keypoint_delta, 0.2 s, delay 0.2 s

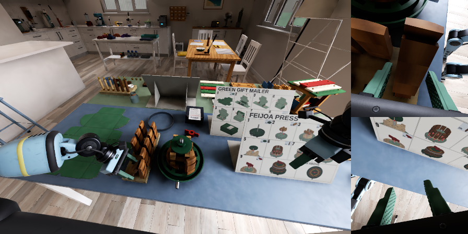R 410 365 187, 0 100 1, 91 -1 41, 48. L -185 519 226, 57 82 -7, -13 0 -99, 58. Base. Camera 585, 0 67 74, 100 0 0

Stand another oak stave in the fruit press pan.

R500500500 L499501501506498532498498468
